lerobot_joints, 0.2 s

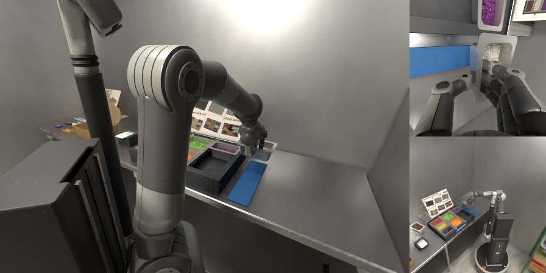R joints -3 2 39 113 -8 37 -15, 486 388 179, 39 39 -83, 58 60 55, 0, tips 0 -12 175, 30 10 177, 0 10 177, -30 9 178. Torso joints 604. Base. Camera 88 -297 572, 21 89 -40, 97 -23 1
{"j1.pos": -3.4, "j2.pos": 1.7, "j3.pos": 38.6, "j4.pos": 113.0, "j5.pos": -7.9, "j6.pos": 37.2, "j7.pos": -14.9, "grip.pos": 0, "thumb_x.pos": 0.0, "thumb_y.pos": -11.8, "thumb_z.pos": 174.7, "index_x.pos": 30.3, "index_y.pos": 9.8, "index_z.pos": 177.4, "middle_x.pos": 0.0, "middle_y.pos": 9.6, "middle_z.pos": 177.4, "ring_x.pos": -30.3, "ring_y.pos": 9.1, "ring_z.pos": 177.7, "t1.pos": 604.1, "forward.pos": 0.0, "left.pos": 0.0, "turn_left.pos": 0.0}

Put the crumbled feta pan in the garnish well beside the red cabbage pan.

{"j1.pos": -7.0, "j2.pos": -1.8, "j3.pos": 41.3, "j4.pos": 115.9, "j5.pos": -9.5, "j6.pos": 36.9, "j7.pos": -7.0, "grip.pos": 0, "thumb_x.pos": 0.0, "thumb_y.pos": 13.5, "thumb_z.pos": 160.9, "index_x.pos": 30.3, "index_y.pos": -4.0, "index_z.pos": 171.4, "middle_x.pos": 0.0, "middle_y.pos": -3.7, "middle_z.pos": 171.9, "ring_x.pos": -30.3, "ring_y.pos": -5.9, "ring_z.pos": 171.1, "t1.pos": 604.2, "forward.pos": 0.0, "left.pos": 0.0, "turn_left.pos": 0.0}
